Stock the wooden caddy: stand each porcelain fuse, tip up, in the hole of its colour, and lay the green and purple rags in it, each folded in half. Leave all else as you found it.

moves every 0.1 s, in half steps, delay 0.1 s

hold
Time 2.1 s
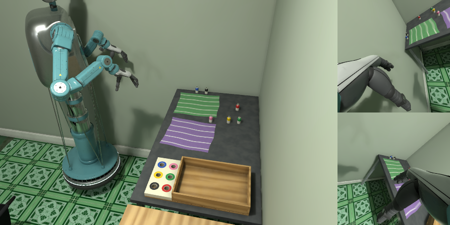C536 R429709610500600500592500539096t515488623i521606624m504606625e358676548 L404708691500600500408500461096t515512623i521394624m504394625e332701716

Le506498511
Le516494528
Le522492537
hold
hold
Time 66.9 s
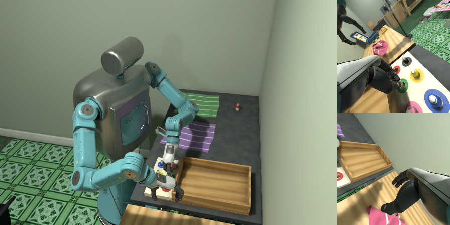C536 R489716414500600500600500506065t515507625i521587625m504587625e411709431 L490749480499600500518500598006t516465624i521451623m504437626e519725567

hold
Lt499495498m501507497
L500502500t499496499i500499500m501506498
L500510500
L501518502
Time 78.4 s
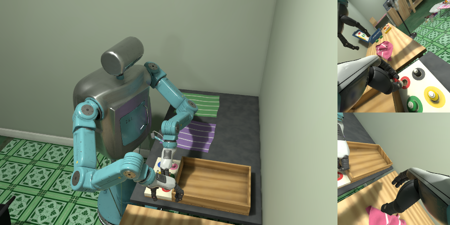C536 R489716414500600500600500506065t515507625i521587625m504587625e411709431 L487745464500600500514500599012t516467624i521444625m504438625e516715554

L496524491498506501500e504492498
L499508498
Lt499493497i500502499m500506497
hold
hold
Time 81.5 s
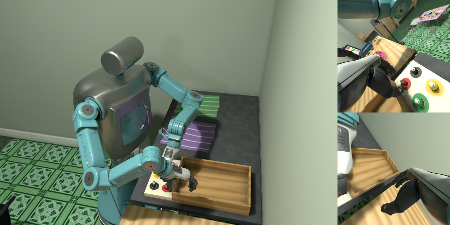C536 R504724432500600500599500514065t515507625i521587625m504587625e422714437 L488740466500600499542501591041t515481624i521425625m504425626e524703555

R538520546502494499500 L525474541502536499500m500493500
R538522546500494500500 L533486553502536499500i500498500
R538520546500494500500 L538496566501536502500
R538520546500494500500 L542506575501536502500
R538520546500496500500 L546510578502536499500
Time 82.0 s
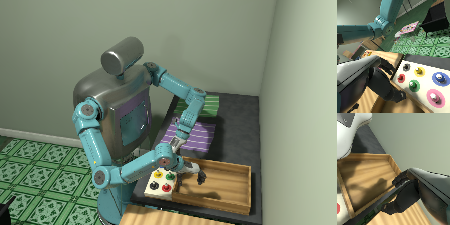C536 R514730445500600500598500519065t515507625i521587625m504587625e430717442 L496735479500600499569501572064t515493624i521414625m504413625e529702563

R538522546500496500500 L547510580502538499500e525502552
R538522546500494500500 L545512581502538499500
R538520546500494500500 L545512581502536499500
R537520545499494498500 L546512578502534499500
R534518542499494498500 L543510573502532499500
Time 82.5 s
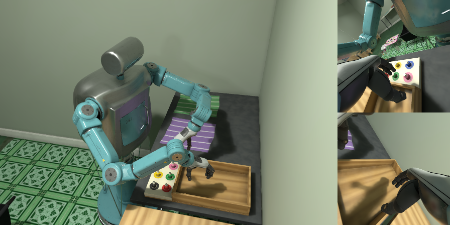C536 R525736457499600500597501524065t515507625i521587625m504587625e438719448 L508737500500600499589500545065t515493624i521413625m504413625e535704577

R525516532 L532510556503526501500
R518510520500498500500 L520506535503518501500
R509506509 L509502516
L504500505
hold
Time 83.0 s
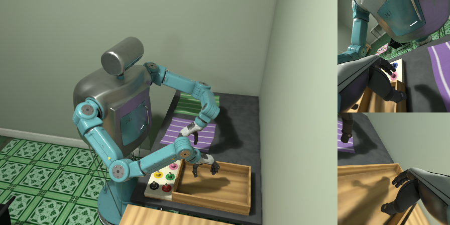C536 R531739464499600500596501527065t515507625i521587625m504587625e443719452 L515739512499600500596501527065t515493624i521413625m504413625e537704584

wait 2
B500500502
B500501508
B500502518
B501502527
B501503536
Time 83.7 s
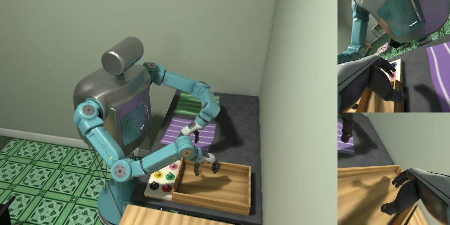C536 R533739467500600500596500529065t515507625i521587625m504587625e446719453 L517739515500600500596500529065t515493624i521413625m504413625e537704588

R500500500 B501504544
B501505551
B502505558
B502505564
B502506569
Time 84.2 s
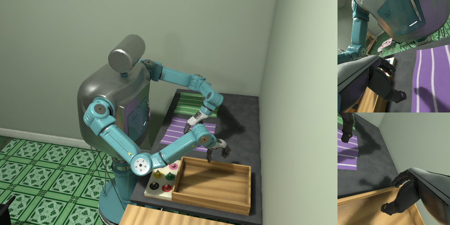C536 R550739491499600500589501546065t515507625i521587625m504587625e467719462 L525739535500600500589500546065t515493624i521413625m504413625e532704610

B502507574
B502507577
B502507579
B502507579
B501507579
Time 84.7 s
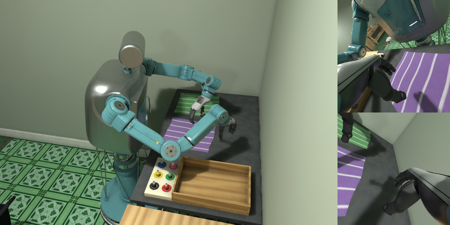C536 R568739535499600500572501569065t515507625i521587625m504587625e496719483 L531739570500600500572500569065t515493624i521413625m504413625e517704644

B501507579
L498500500 B502506577
B502506573
B502506568
B502506563
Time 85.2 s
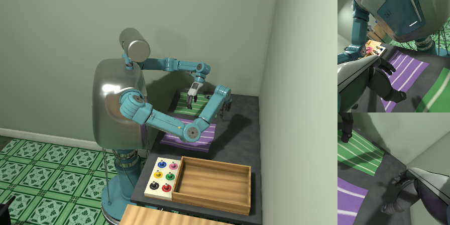C536 R572739583499600499549501587065t515507625i521587625m504587625e518719513 L526739606500600500549500587065t515493624i521413625m504413625e491704673

L500500500 B501505557
B501504550
B501503543
B501503535
B501503526
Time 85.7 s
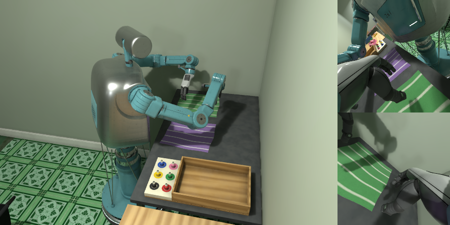C536 R566739617500600499529501596065t515507625i521587625m504587625e528719537 L517739630500600500529500596065t515493624i521413625m504413625e468704688

B501502516
B500500507
hold
hold
hold
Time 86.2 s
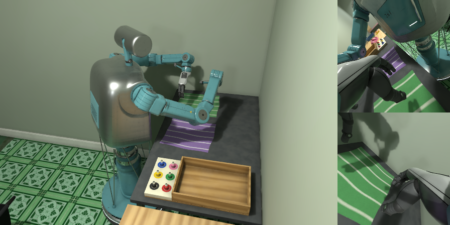C536 R563739626500600499524501597065t515507625i521587625m504587625e530719544 L513739636500600500524500597065t515493624i521413625m504413625e462704691

hold
hold
R500510507 L502510507
R503522517 L504522518
R503542532 L507542535
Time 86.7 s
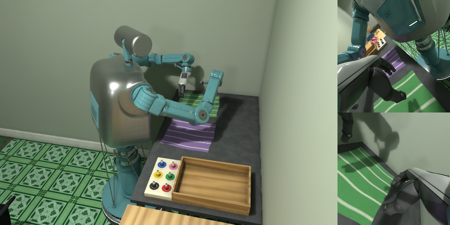C536 R563740626500600500524500597065t515507625i521587625m504587625e530719544 L513739636500600500524500597065t515493624i521413625m504413625e462705691

R506558546503500500500 L510558547
R505570554 L511570556
R505572554 L512574554
R505566541 L509570542498500499500
R504560525501502498500 L505560526
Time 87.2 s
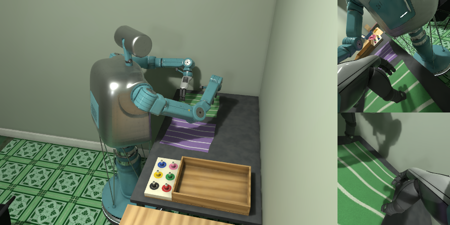C536 R564755638499600500524500597065t515507625i521587625m504587625e526721553 L516755648499600499524501597065t515493624i521413625m504413625e459710691

R502546511 L503546512
R499532504 L500532503
R500516500 L500516500
R500506500
hold
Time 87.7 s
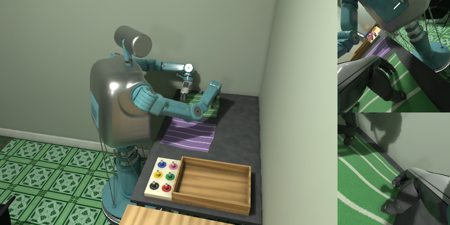C536 R565765641500600501525499597065t515507625i521587625m504587625e523723557 L517765652500600499524501597065t515493624i521413625m504413625e458714689

hold
R501508498 L500508500t500496500i500502500m500501500
R500510500t501512500i500493500m500496500 L500510500t501487500i500508500m500504500
Rt501524498i500485499m500492499 Lt501475498i499515499m500508499
Rt502537493i499477497m500487498 Lt502462493i499522497m500513498
R500510500503500500500t503537492i499480497m500487498 Lt503464492i499520497m500514498
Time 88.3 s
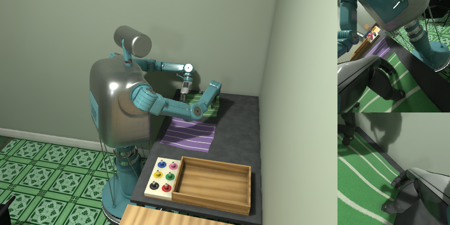C536 R565765641500600500525500597053t515511625i521576625m504582625e523723557 L517765652501600499524501597049t515485624i521423625m504418625e458714689

R502510501t503534490i500483496m500487498 Lt503471491i500518496m501514498
Rt501514496m500488499 L501508506499500502500t501491497i500514497m500510499
Rt498482507i501508503m500503502 L499506504t499501502i500508499
R500504497500500500500t497472508i500515504m500502503 Lt499507504i500503500m500501501
R500506497502500501500t498477506i500511503m500500503 L499506504500500500500t498514505i500499501m500498502
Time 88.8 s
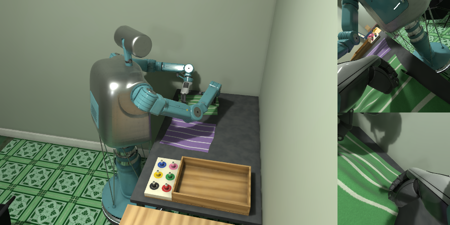C536 R565765641501600502525498597013t516538621i521562623m504570623e523723556 L517766651500600497524503597005t517456619i520437623m504435623e458714689

R502508497i500507502 Lt498518505i501494502m500497502
R502508494500500500500t499494502i500499501 L500506503499500502500t499512504m500499502
R500510493501500498500t500498501i500499500m500498500 L500508503499500502500t500504502i501497501m500499501
R502512494503500500500t500508499i500492498m500495498 L500508503496500502500t500497500i500501500m500501500
R501510496503500500500t501519494i500485495m500491496 L500508503496500502500t501487496i499509497m500504498
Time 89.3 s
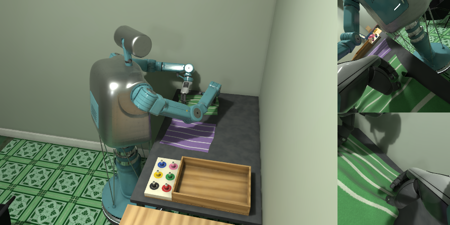C536 R565765642502600505525495597024t516531624i521570626m504568626e523724555 L517765652500600496524504597017t516465623i521434625m504433625e458714688

R501510498504500501500t503529488i499479493m500489495 L500508500496500502500t502478492i499516495m500508497
R500510500506500499500t503528488i499484494m500491497 L498508499493500502500t503475489i499516494m500509497
R501504498508500499500t502517492i499489496 L500506500492500501500t503480491i500512496m500507498
Rt502516493i500488496m500496500 Lt503482491i500513495m500505499
Ri500487496 Li500514495
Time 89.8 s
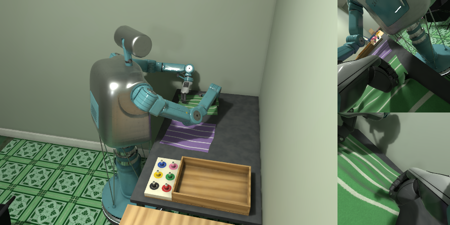C536 R565766641502599510525490596000t516547619i520558623m504556621e522727553 L517766652498600490524510597000t516454620i521442623m504442622e459715688

Rt502514494m500497500 Lt502483492i499513496
Rt502510496i499489496 Lt502486494i499512496m500502500
Rt501506498i499491497m500500501 Lt501488495i499510497m500501500
Rt501502500i500494498m500501501 Lt501491497i500508498m500500501
R498504499t501499501i500496499m500502501 L500504500t501494499i500506499m500499501
R498500499m500502501 L500500500t500495499i500505499
R498498499 L498498499
R500496500i500497500 L498498499
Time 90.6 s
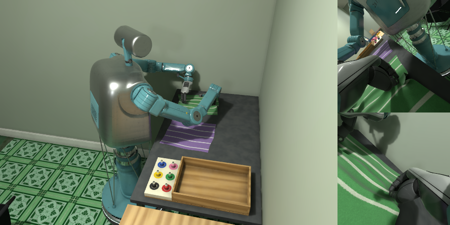C536 R565765641502599510525490596000t515547621i521557623m504556623e522727552 L517766652498599490524510596000t516454622i521442624m504443623e459715688

Ri500498500 L500496500t500496499
R500496500t501501500 Lt501497499
L500496500
R500498500
R500496500m500499500 L500496500i500504499m500500501
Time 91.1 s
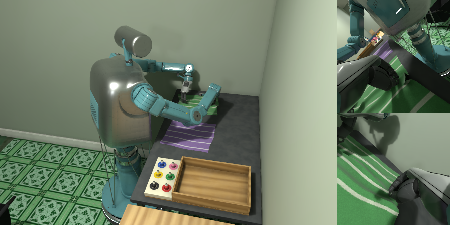C536 R565765641502599510525490596000t515546621i521556624m504556623e522727552 L517765652498600490524510596000t515455622i521443624m504442623e458715688

R500492500t500494503i500502501m500501502 L503494500t501497499
R500486500t500496503i500499501m500498502 L503486500
R497480500t500498502m500497501 L503480500499500502500m500501500e504484505
R497474500t500503501i500497501m500495500 L500474500
R500472500i500496500m500496500 L500472500t501497499i500503499
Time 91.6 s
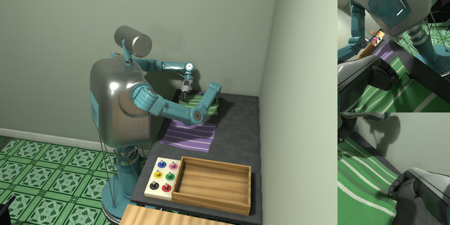C536 R565762641502599510525490596000t515542624i521556625m504555625e523726552 L517762652498599490524510596000t515454622i521444624m504442624e459713689

R500480500t500501500i500495500m500497500 L500480500
Rt500503499i500497499 Lt500504502i500500501m500502501
Rt500504498i500497498 Lt500503502i500501501m500503501
R500500500 L500500500t500502502i500502501m500503501
Ri500497499 Lt500505501i500499500m500498500
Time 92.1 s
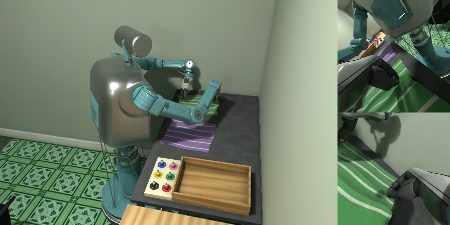C536 R564758641502599510525490596000t515543625i521554625m504551625e524725552 L517758652497599490524510596000t515457623i521444625m504445625e459711690

R500498503497500500500t500497501i500504501m500506501 L500498497504500498500t500512501i500493500m500491500
R501498508492500501500t500478502i500518502m499523502 L498498493510500497500t500517500i500487500m500486500
R502498511488500503500t501470501i501529501m500534501 L497498490512500497500t500519500i500483500m500483500
R503498510488500503500t501468499i500530499m501525499 L499500492511500498500t500519500i500482500m500483500
R501500506492500501500t500477498i500520498m501515498 L499500494508500499500t500515500i500486500m500486500
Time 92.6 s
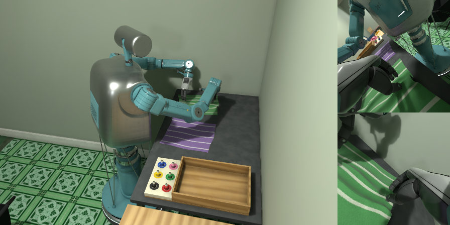C536 R565757642501600505525495597029t515527626i521570627m503571627e524722555 L517757651499600495524505597025t515473624i521433625m504432625e459710690

Rm500509499
R500512500 L500510500
R500524500 L500524500
R500532500 L500532500
R500532500 L500532500
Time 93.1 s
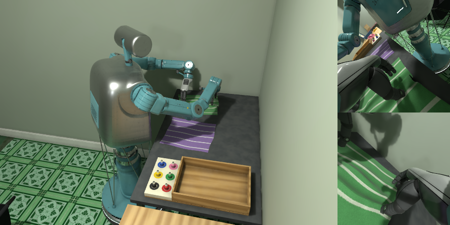C536 R565759643500600501525499597071t515504624i521590625m504589626e524721558 L517760650500600499524501597054t515488624i521419625m504418625e459711690

R500528500 L500530500
R500524500 L500526500
R500516500 L500514500
hold
Rt500501500 L499512502
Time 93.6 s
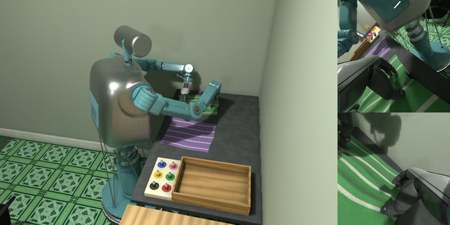C536 R565765643501600502525498597071t515503624i521590625m504589626e523722558 L517765650500600499524501597054t515488624i521419625m504419625e459713689

Rm501501499
hold
Rt500504501i500498501m501500500 Lt500498500i500501500
R501512498t501511500i500493500m500496500 Lt500491500i500505500m500502500
Rt501522499i499486500m500493500 Lt501482498i500510499m500505499
Rt502533496i499480498m500489499 Lt502471494i500518497m500509498
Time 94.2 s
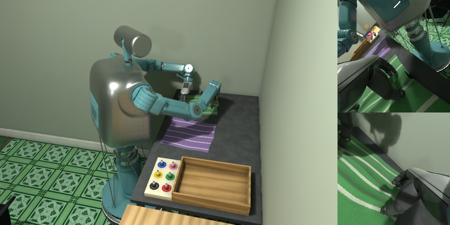C536 R565765643501600501525499597068t515504624i521586625m504589625e523722559 L517765650500600499524500597053t515487624i521420625m504419625e459713689

Rt503538493i499479497m500487498 Lt503464491i499522496m500512498
Rt503535492i500482496m500487498 L500512500496500502500t503471491i499519495m500511498
Rt502525493i500487497m500487499 Lt501487496i500517496m500509499
Rt500505500i500494499 Lt499500502i500509499
Rt499497503i500499501 Lt499507504i500503501m500505501
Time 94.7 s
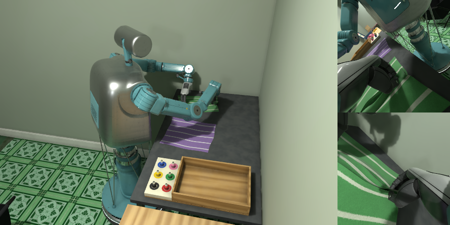C536 R565766644501600502524498597007t517544617i520559622m504572623e523722559 L517766650500600497524503597002t518453617i521439622m504432623e459714688

R501508496502500501500t499490505i500505502m500498501 Lt498509504i500501501m500502501
Rt499485505i501508503 L501508506500500500500t499507503m500501501
Rt499484504i501509503m500500502 L501508506499500502500t499508503i500498501m500500501
R501508496500500500500t499490503i501503502m500499502 L501508506499500502500t499511504i500496502m500501502
R501510496503500500500t499495502i500503501m500502501 L499508504499500502500t499506502i500497501m500498501
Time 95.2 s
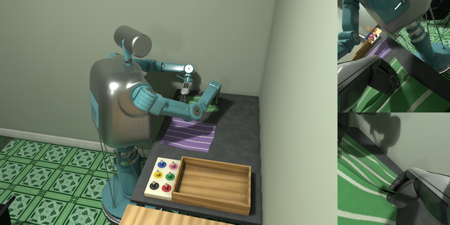C536 R565765643501600503524496597018t516534622i521565625m504569625e523723558 L517766650499600496524504597009t516461621i521439624m504435624e459714688

Rt500504500i500497499m500499500 L499510504497500500500t500498500i500502500m500501500
R501510496503502500500t501514496i499489497m500495498 L501510506496500502500t501489497i500508498m500504499
R501510498506502499500t502524491i499483494m500491497 L500510503495500504500t502481493i500514495m501507497
R501510498508500499500t503526488i499483493m500490496 L500510503493500502500t503477490i499518493m501509497
R501508498506500499500t502520491i500487495m500492498 L501508506494500501500
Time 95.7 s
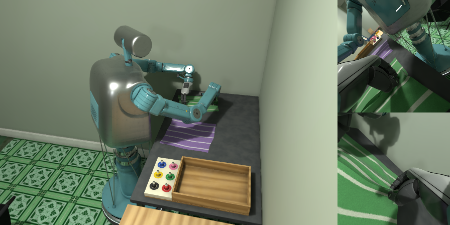C536 R565766643502600508525492597002t516543621i520557623m504563623e522725556 L517766650498600492525509597000t516454620i521441624m504440623e459714688

R501508498503500500500t502520491i500486495 Lt502486493i499515494
Lt502488495i500514496m500502500
Rt502519491m500496499 L502508501t502490496i501512496
Rt501516493i499486495 Lt501493497i500511497m500501500
Rt501513495i499489497m500497500 Lt500496499i500509498m500500501
R500508500t500509497i499491498m500498500 Lt500499500i500506498m500499501
R500504500t500508498i499492498m500499500 L500506503i500506498
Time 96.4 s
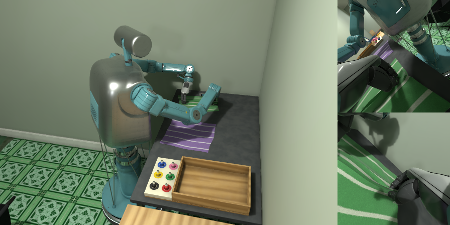C536 R565765643503599510525489596000t517544621i522558624m504560624e522726554 L517766650498599489525511596000t516455621i521441625m505442623e459715687

R500502500t500507498i499493498 L499502504t500498500
R500500500t500506498 L499500504
R500500500 L500498503
R502498501t500505498i499493498
Ri499494498 L500498500
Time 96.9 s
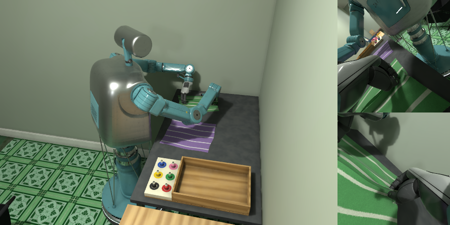C536 R565765643502599510525490596001t516544622i521558625m504560624e522726554 L517765650498599490525510596000t516455622i521441625m505442624e459715688

R500498500 L500498500
R500498500 L500496500
R500494500t500505498 L500494500
R497490500m500499500 L502492501
R497484500 L503486500
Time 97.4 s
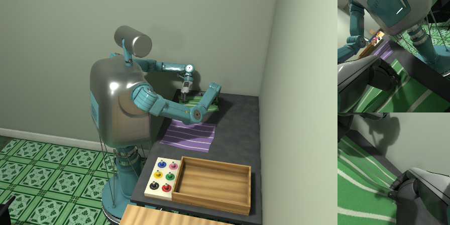C536 R565764643502599510525490596001t516543622i521558625m504560624e522726554 L517764650498599490525510596000t516455622i521442624m505442624e459714688

R497480500t500505499 L503478500
R500474500 L501474498
R500472500 L500474500
R500480500t500505498 L500482500
L500492500
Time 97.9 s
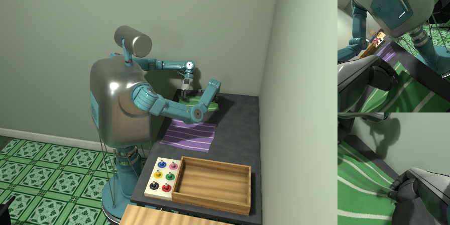C536 R564758643502599510525490596001t516543623i520558625m504560624e523724554 L517758650498599490524510596000t516455622i521442624m505442624e459712689

hold
hold
R501482498498500499500 L501482498501500498500
R502462497 L501462496501500496500e498482513
R503438492498500496500 L502438494499498492500e496472519
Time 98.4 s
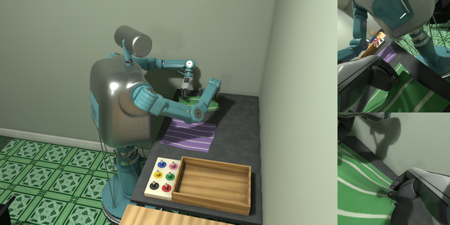C536 R564755643503600509524490596001t516543623i520558625m504560624e524724554 L518755650499600490525510596000t516455622i521442624m505442624e459711689

R506424489496500495500 L503424490500498490500
R508412486494496495500 L507414483501494488500
R511410478494492495500 L509410477500490487500
R517410467495484494500 L515410469501482486500
R522414459495476494500 L520412455501476486500
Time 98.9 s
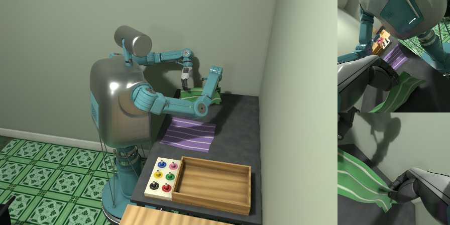C536 R567734638507600506520493598001t516543623i520558625m504560624e529715554 L520734646510599491520507598000t516455622i521442624m505442624e458704694

R526418455495472494500 L526418442502472487500
R529428454495470494500 L528428431503470485500e520464493
R531444458495468494500 L531446421505468484500e524468488
R532462464495468494500 L532462409505466484500
R531482471498468493500 L534480403503468485500
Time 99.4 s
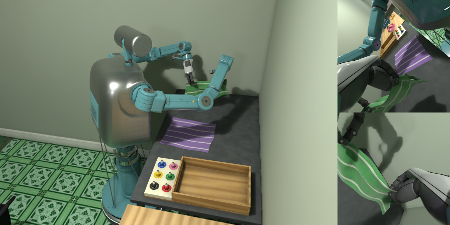C536 R574715627512599504493497600001t516543623i520558625m504560624e536702551 L527716629525597500493502600000t516455622i521442624m505442624e463695692

R529494477498470493500 L534492403505472486500
R522500484498478493500 L525500422503478490500
R514500491498486496500 L518502446503484492500
L509502474501492496500
R501500498498498499500
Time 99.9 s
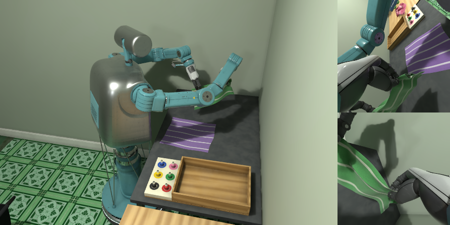C536 R580714622516599505473500596001t516543623i520558625m504560624e537694551 L535714609533594509472500596000t516455622i521442624m505442624e474691682

R500500500
hold
hold
hold
B499499498
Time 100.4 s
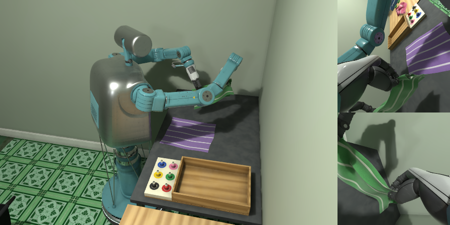C536 R580714622517598504473500596001t516543623i520558625m504560624e537694551 L535714609533594509473500596000t516455622i521442624m505442624e474691682

B497493489
B493485475
B488477461
B484470449
B480464440
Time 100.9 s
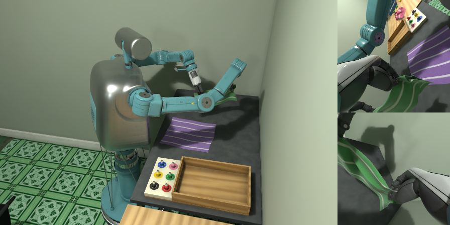C536 R584714599517599503481501598001t516543623i520558625m504560624e535694537 L537714590533594506481501598000t516455622i521442624m505442624e481692671

B478460433
B477459429
B477459429
B478460432
B480463437
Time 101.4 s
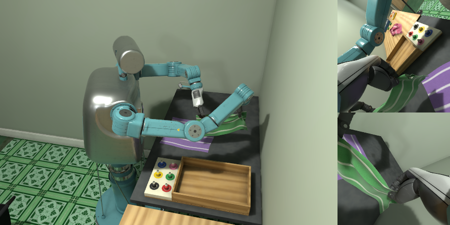C536 R582714531517598499508500600001t516543623i520558625m504560624e519694485 L534714534534594497508500600000t516455622i521442624m505442624e501691628

B482469446
B486475457
B491482470
B496491484
hold
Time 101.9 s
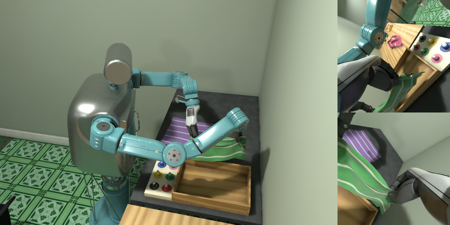C536 R570714488517598496524500597001t516543623i520558625m504560624e499694449 L524714499533594492524500597000t516455622i521442624m505442624e508691594

hold
hold
hold
hold
hold
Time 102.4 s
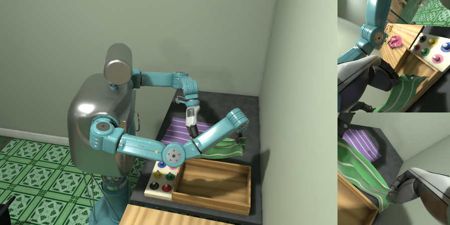C536 R571714488517598496524500597001t516543623i520558625m504560624e498694449 L525714500533594491524500597000t516455622i521442624m505442624e508692593

hold
hold
hold
hold
hold
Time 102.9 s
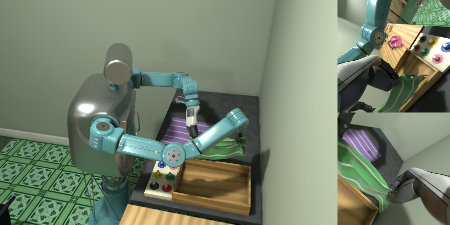C536 R571714488517598495524500597001t516543623i520558625m504560624e498694448 L525714500533594491524500597000t516455622i521442624m505442624e508692593

hold
hold
hold
hold
hold
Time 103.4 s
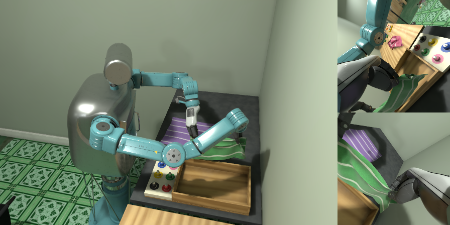C536 R571714488517598495524500597001t516543623i520558625m504560624e498694448 L525714500533594491524500597000t516455622i521442624m505442624e508692593

hold
hold
hold
hold
hold
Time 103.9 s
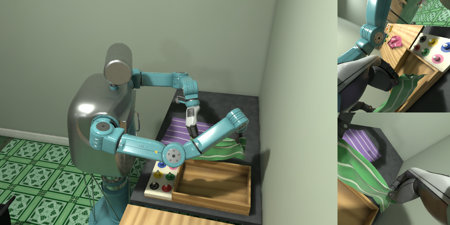C536 R571714488517598495524500597001t516543623i520558625m504560624e498694448 L525714500533594491524500597000t516455622i521442624m505442624e508692593

hold
hold
hold
hold
hold
hold
